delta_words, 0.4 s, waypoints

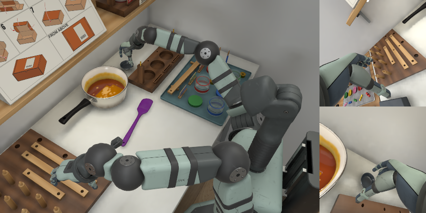R -126 886 1048, -9 99 -12, -62 3 78, 52, tips 13 -7 104, 13 78 104, 5 37 63, -9 34 55. L -194 720 359, 0 100 0, 96 0 -28, 81, tips 13 10 103, 18 -89 104, 3 -89 105, -11 -90 102. Base. Camera 971, 3 76 65, 100 -3 0

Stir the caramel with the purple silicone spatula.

R right 14 up 37 near 93 tipaway 0 close 17t500510494i501484488m500500500r500500500 L right 0 tipaway 0 B500500500
